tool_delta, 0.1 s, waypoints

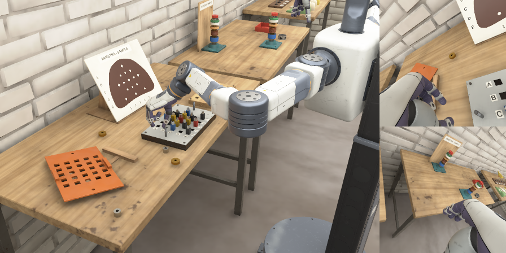R 502 398 1715, 0 100 0, -33 0 94, 96, tips 15 -12 123, 21 106 124, 4 106 125, -13 107 122, -28 104 102. L -105 627 1131, -4 100 0, 99 4 -10, 13, tips 15 -27 124, 15 -67 125, 6 -43 74, -10 -40 66, -21 -39 59. Base. Camera 726, 0 49 87, 100 0 0

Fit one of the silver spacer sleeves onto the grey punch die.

R498499500500500500500 L500501500500500500501t500500500i500500500m500500500r500500500l501500499 B517505543
